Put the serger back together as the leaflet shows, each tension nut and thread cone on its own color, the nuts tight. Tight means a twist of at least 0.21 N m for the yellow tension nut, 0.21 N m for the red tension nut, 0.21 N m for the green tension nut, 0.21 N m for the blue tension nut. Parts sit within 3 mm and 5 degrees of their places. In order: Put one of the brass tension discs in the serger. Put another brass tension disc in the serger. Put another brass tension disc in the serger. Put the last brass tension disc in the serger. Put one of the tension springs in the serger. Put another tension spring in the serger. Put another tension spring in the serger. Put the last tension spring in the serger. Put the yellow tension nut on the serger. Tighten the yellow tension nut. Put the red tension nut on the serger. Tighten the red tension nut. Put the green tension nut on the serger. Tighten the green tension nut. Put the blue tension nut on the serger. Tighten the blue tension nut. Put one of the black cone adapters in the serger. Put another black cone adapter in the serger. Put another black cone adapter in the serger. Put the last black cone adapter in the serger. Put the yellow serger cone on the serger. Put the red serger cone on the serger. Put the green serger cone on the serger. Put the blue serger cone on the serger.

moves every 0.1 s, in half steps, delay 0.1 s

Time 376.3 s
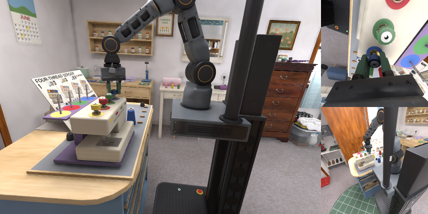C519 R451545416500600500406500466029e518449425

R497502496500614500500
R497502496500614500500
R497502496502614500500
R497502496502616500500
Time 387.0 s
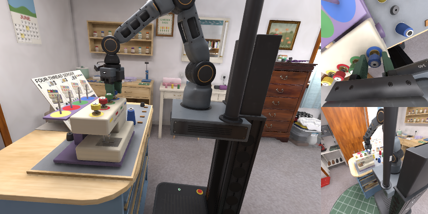C519 R451546416500600500518500598037e517449425

R497502496500386498500
R498502498500386500500
R498504498500386500500
R499504496500386500500
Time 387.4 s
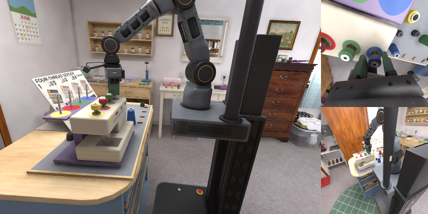C519 R451546416500600500448500586037e517449425

R497502496500386498500
R497502496500386498500
R500502498500386500500
R500502498500386500500
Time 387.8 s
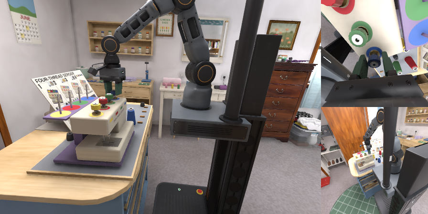C519 R451546416500600500402500519037e517449425

R499502496500388500500
R497504496500388500500
R497504496500386500500
R498502498500384498500
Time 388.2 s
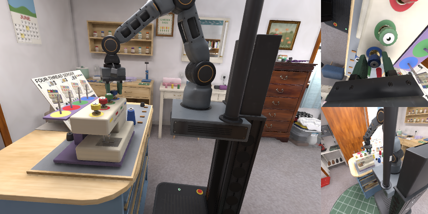C519 R451546416500600500426500433037e517449425

R499502496500386498500
R499502496500394500478
R499502496500426500500
R498502498500472500500
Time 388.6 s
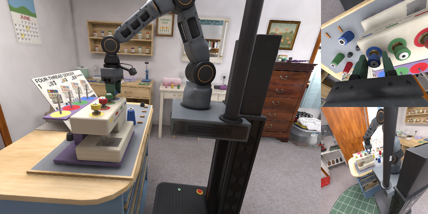C519 R451546416500600500495500400037e517449425

R498504498500536500500
R498504498500586500500
R499502496500608500500
R499502496500614500500
